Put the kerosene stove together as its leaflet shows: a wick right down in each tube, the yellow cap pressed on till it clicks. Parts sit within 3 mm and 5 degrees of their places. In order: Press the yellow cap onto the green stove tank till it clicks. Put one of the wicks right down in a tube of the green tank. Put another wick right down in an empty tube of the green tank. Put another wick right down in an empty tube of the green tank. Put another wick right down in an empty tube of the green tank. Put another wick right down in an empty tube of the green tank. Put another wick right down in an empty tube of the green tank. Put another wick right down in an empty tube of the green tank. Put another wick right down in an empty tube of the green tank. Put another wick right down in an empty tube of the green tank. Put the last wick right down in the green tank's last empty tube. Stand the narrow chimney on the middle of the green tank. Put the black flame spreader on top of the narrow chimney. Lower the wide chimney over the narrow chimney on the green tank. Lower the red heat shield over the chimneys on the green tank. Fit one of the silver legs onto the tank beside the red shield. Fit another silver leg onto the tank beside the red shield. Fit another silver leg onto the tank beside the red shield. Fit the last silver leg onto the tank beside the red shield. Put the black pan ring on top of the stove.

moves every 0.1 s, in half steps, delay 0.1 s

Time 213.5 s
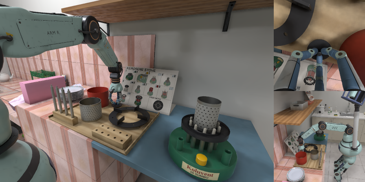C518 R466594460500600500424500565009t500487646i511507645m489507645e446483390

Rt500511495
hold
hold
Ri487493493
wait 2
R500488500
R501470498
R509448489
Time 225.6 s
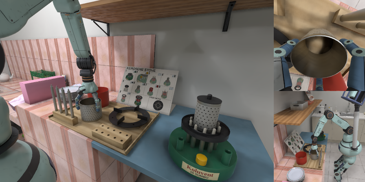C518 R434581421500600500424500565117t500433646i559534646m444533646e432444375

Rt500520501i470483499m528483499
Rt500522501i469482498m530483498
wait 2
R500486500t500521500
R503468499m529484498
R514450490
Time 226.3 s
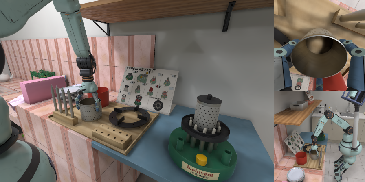C518 R434580422500600500424500565113t500434647i556532647m446531647e432443374

R531436482
R554438469
R574448457
R584454452
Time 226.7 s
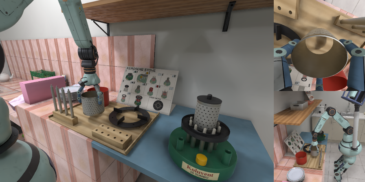C518 R441568418500600500424500565113t500435647i556533647m446531647e435434366

R584454452
R584454452
R585454451
R584454452
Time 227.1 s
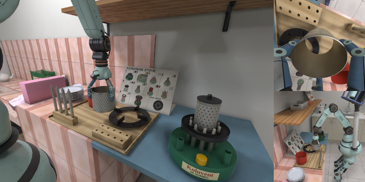C518 R459558407500600501424499565113t500435647i556533647m446531647e442427355

R584452452
R584450452i470482498m530485497
R584450452
R583450454
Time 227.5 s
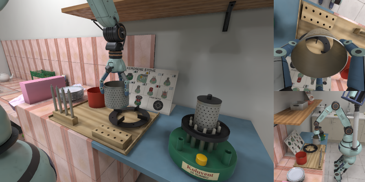C518 R478547397499600501424499565113t500435647i556533647m446531647e447421344

R583450454
R583448454
R585448455
R585450455
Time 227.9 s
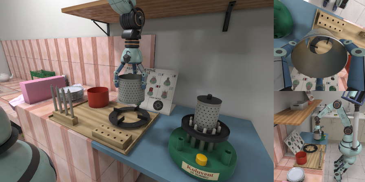C518 R497536387499600501424499565113t500435647i556532647m446532647e450419336

R585452455
R587456452
R587460452
R590464451
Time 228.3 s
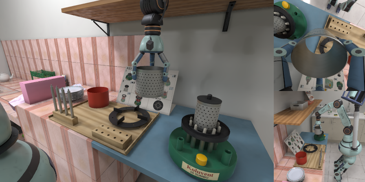C518 R516525376499600501424499565113t500435647i556532647m446532647e455419332

R590468451
R591472450
R592476448
R591480450
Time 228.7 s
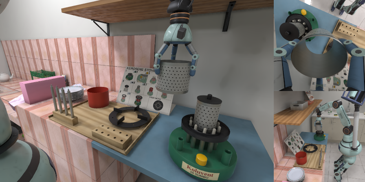C518 R536518366499600501424499565113t500435647i556532647m446532647e464422329

R591480450
R580486455
R566490462
R541500477
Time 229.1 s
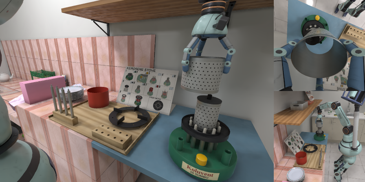C518 R555514355499600500424499565113t500435647i556532647m446532647e476429327

R519506489
R507508497
R501506498
R500504500
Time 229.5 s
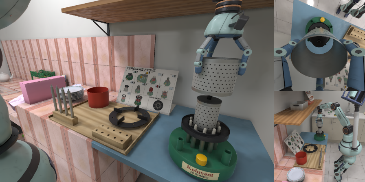C518 R561515351499600500424499565113t500435647i556532647m446532647e480432327

hold
hold
hold
R498510499
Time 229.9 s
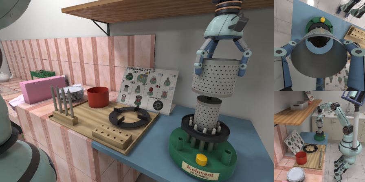C518 R561516351500600500424500565113t500435647i556532647m446532647e480432327

R498526499499500497500m530486497
R497544501
R499560502
R500572500
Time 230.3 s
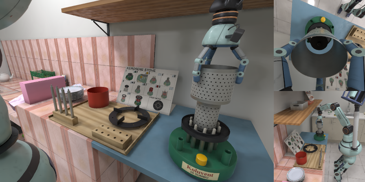C518 R561523351501600500424501565113t500435647i557532647m446532647e480432327

R500574500
R500572500
R500568500
R500554500
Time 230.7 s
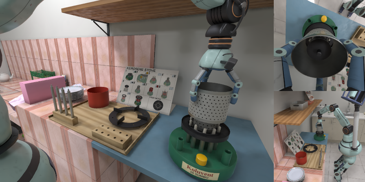C518 R561540351501600500424500565113t500435647i557532647m446532647e485437329

R500538500
R500528500
R500522500
R500516500
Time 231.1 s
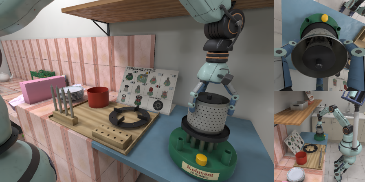C518 R561548351501600500424501565113t500435647i557532647m446532647e488441330

R500508500
R500504500
Rt501520501i469483499m530485498
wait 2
Rt501516501i474486500m526487499
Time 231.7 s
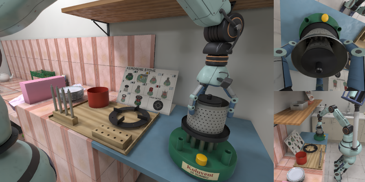C518 R561550351501600500424500565113t500435647i557533647m446532647e489442330

Rt501501500i490495502m508497502
Rt501477494i515509497m481511497
Rt500467488i533519487m465519488
Rt500464482m465519484
Rt500478487i523513486m476513485
Rt500488492i512507490m487507490
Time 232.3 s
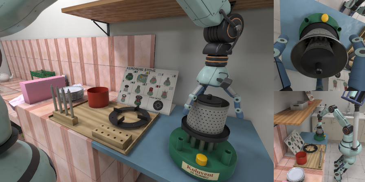C518 R561550351501600500424500565142t500404636i584548638m417548639e488442330

hold
Rt500494494
Rt500498497
hold
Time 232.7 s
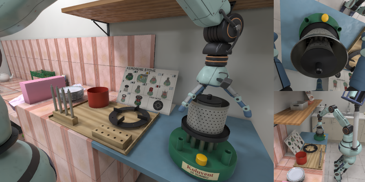C518 R561550351501600500424501565142t500392628i595555629m404555629e488442330

R500492500t500512509i489494508m512493508
R500478500t500512510
R499456502t500511509i489494508
R496434502i492496506m504498503
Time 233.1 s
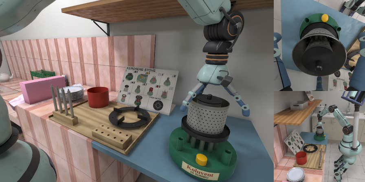C518 R561548351501600500424501565142t500400634i588551635m413550635e488441330

R487426508t500505504i495497504m504498504
R473436523
R456458541t500503501i496497502m503498502
R440484559t500501500i499500500m502499501
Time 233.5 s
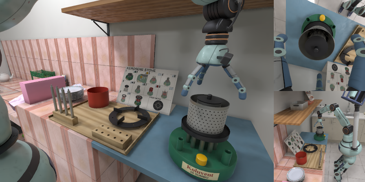C518 R558533354501600500424501565142t500406640i581547640m418548639e481434329

R430500569
R425506573
R423508574
R420510574i501500500
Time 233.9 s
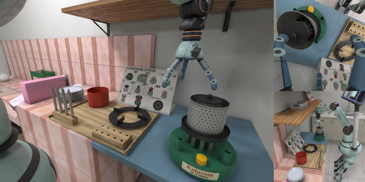C518 R543532368501600500424501565142t500407640i579546640m420546640e472429334

R421512573
R423512574
R423514574
R424514572
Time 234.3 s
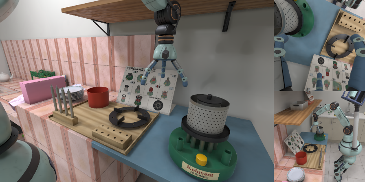C518 R526534384501600499424501565142t500407640i580546640m420547640e464427340

R421514573
R420514570
R422516571
R424516572501500503500
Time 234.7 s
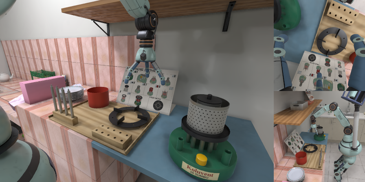C518 R508537400502600499424502565142t500407640i580546640m420547640e458427346

R422516571
R419518571
R421518573
R422518571502500501500
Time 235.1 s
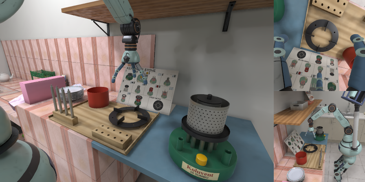C518 R490541416501600499424501565142t500407640i580546640m420547640e452430354

R422516571
R421518573
R423518574
R424518572
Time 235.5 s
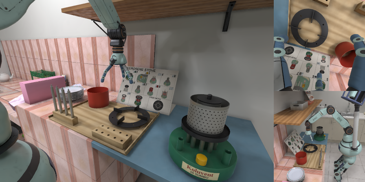C518 R473545432501600499424501565142t500407640i580546640m420547640e446435363

R422516571
R422516571502500501500
R423518574
R423518574
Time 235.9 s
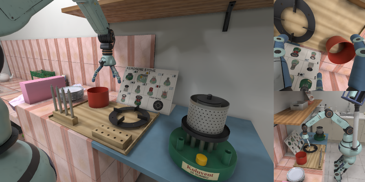C518 R456549447501600499424501565142t500407640i580546640m420547640e439444373

R423518574
R426518569
R437518559
R450518546
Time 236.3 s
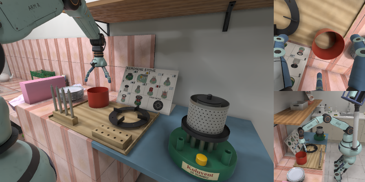C518 R439553463501600499424501565142t500407640i580546640m420547640e431457383

R470522528
R490528512502502501500
R498524503
R500514500502500501500
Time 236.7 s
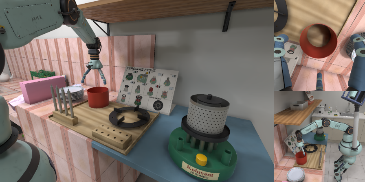C518 R431558470501600499425501566142t500407640i580546640m420547640e427466388

R500506500
R500502500
hold
hold
hold
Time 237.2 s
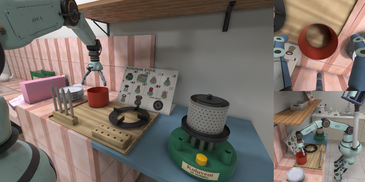C518 R431560470500600500425500566142t500407640i580546640m420547640e427467388

R502516497
R506536494
R506552494
R504560498
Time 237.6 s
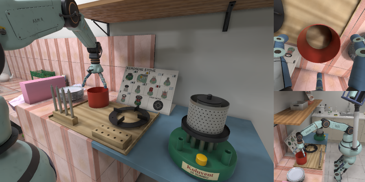C518 R432565469500600500425500566142t500407640i580546640m420547640e428468389

R500554500
R500542500
R500524500
R502510501
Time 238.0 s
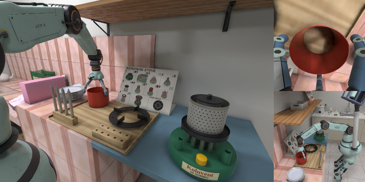C518 R432576469500600500425500566142t500407640i580546640m420547640e428474391

hold
R500502500
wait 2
Rt500504503i495497503m504498503
hold
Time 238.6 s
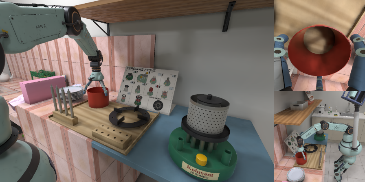C518 R432577469500600500425500566142t500407640i580546640m420547640e428475391

Rt500504503i496498503m504498503
Rt500504502i497499502m504497503
Rt500503502i497498502m504497503
Rt500503502i496498503m504497503
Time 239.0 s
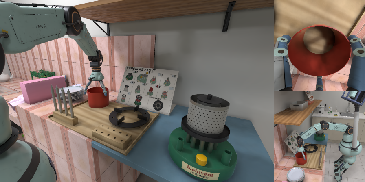C518 R432577469500600500425500566142t500412643i576544643m424544643e428475391

Rt500503502i501500500m501500500
Rt500504502
Rt500506502i489494505m511494505
Rt500513504i477486508m522487508
Rt500520505i468481508m531481508
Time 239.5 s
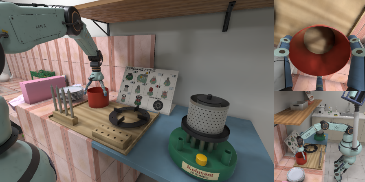C518 R432576469500600500425500566142t500416646i575543644m427543645e428475391

Ri470483507
Rt500518504i473485506m528484506
hold
Rt500518505
R501500498
R501488498
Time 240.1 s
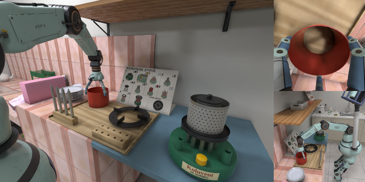C518 R432576469500600501425499566142t500419646i570540646m431540646e428475391

R503472495
R518458480
R535450461
R551446445
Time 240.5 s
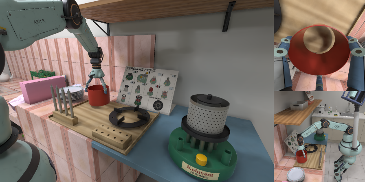C518 R435570466500600500425500566142t500419646i570540646m431540646e429469389

R560446434
R566446429
R565448428
R567448427
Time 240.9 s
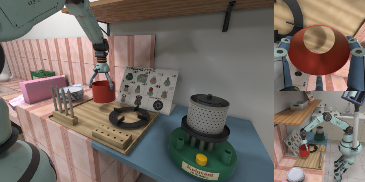C518 R448558452500600501425499566142t500419646i570540646m431540646e436451379

R567448427m526484506
R566448429
R567448427
R567452427
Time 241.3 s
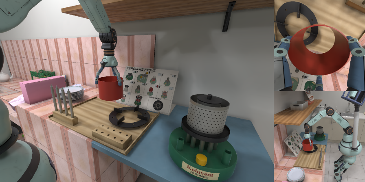C518 R463547436500600501425499566142t500419646i570540646m431539646e442437367

R569452428
R569452428
R569454428
R569454428
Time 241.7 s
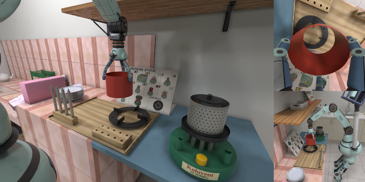C518 R478536420500600501425499566142t500419646i570540646m431539646e446428354

R570454426
R569456428497500498500t500519505i475485506m525484506
R572456428
R572458428
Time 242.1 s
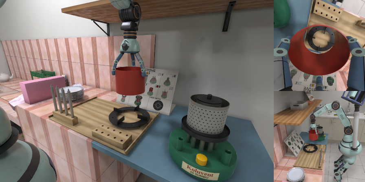C518 R494527404500600500425500566142t500419646i570540646m431539646e449422343

R573462429
R575464430
R577464431
R580466433
